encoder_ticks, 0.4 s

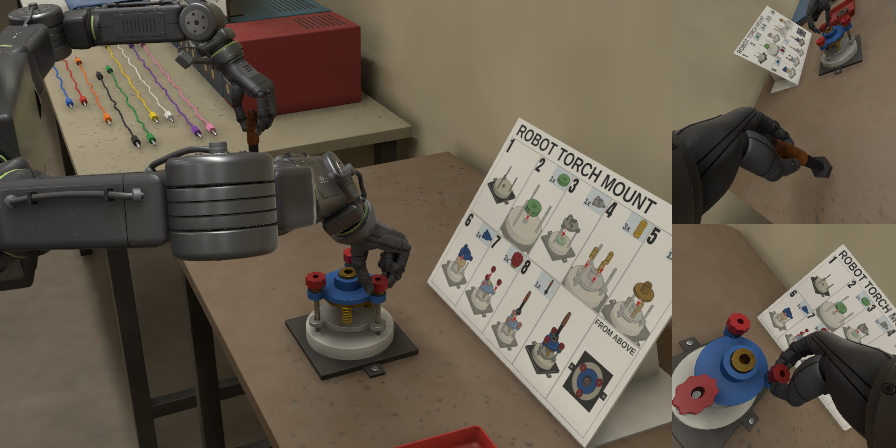R joints 106 39 -120 108 61 -45 63, 552 -102 117, 0 0 -100, 93 38 0, 20, tips 12 25 104, 20 58 106, 8 57 106, -9 36 47, -18 35 43. L joints 103 87 -99 110 104 -58 -21, 465 360 189, 0 0 -100, -76 65 0, 15, tips 14 -24 105, 19 -52 106, 4 -50 105, -10 -45 102, -23 -46 92. Torso joints 704. Base. Camera 260 -1041 715, 22 86 -46, 97 -25 -2
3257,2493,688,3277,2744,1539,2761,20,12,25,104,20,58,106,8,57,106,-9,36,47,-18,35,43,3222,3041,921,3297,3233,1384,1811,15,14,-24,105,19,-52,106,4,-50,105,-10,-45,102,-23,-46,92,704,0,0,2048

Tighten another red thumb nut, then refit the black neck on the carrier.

3250,2449,706,3300,2679,1377,3022,5,17,51,93,18,40,100,5,38,97,-9,35,47,-18,35,43,3224,3043,923,3299,3234,1380,1811,0,15,-38,101,17,-39,102,3,-49,105,-10,-45,102,-23,-46,92,703,0,0,2048
